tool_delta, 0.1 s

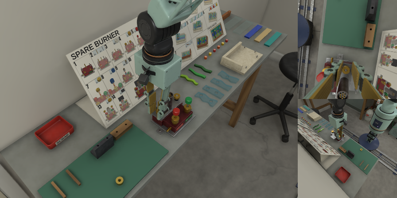R 29 671 579, 1 100 0, -74 1 67, 30. Camera 753, 0 73 69, 100 0 0

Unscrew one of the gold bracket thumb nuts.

R467497500500501500499
